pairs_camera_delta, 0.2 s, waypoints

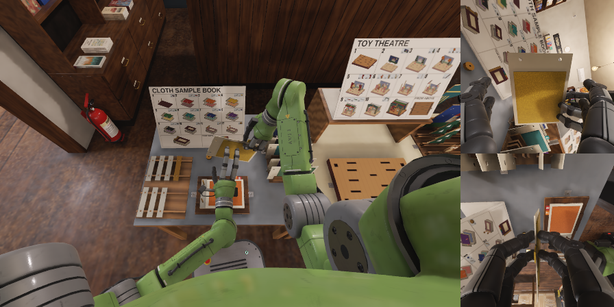R 73 -35 721, -34 48 81, 1 86 -50, 0, tips 18 -8 146, 18 8 146, -18 8 146, -18 -8 146. L -22 27 727, -1 -87 50, 34 -47 -81, 126, tips 18 81 142, 18 -81 142, -18 -81 142, -18 81 142. Base. Head -10 60. Camera 1641, 0 -50 -87

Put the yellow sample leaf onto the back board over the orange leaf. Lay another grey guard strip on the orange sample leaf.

R: position x=+0 y=-1 z=+1 rotation rx=+0.0 ry=-0.1 rz=+0.0 thumb thumb_x=+0 thumb_y=+12 thumb_z=-5 index index_x=+0 index_y=-18 index_z=-10 middle middle_x=+0 middle_y=-18 middle_z=-10 ring ring_x=+0 ring_y=+18 ring_z=-9 | L: position x=+0 y=+0 z=+0 rotation rx=-0.1 ry=+0.1 rz=+0.0 thumb thumb_x=+0 thumb_y=+0 thumb_z=+0 index index_x=+0 index_y=+0 index_z=+1 ring ring_x=+0 ring_y=+0 ring_z=+0 | base forward=+0 left=+0 turn_left=+0.0
